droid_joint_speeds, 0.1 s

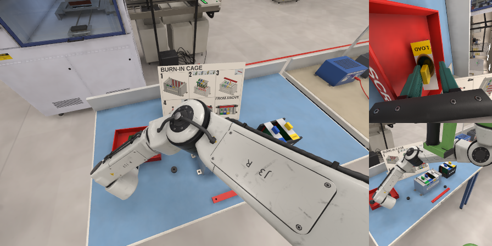R joints -12 72 -123 68 -160 78 36, 876 298 52, 87 -14 -47, 47 -7 88, 36. Torso joints 617. Base. Camera 512 174 649, 56 -17 -81, -29 -96 0

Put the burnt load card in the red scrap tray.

[0.18, 0.12, 0.15, 0.19, 0.40, -0.21, -0.30, 0.62, 0.000, 0.000, 0.000, 0.00]
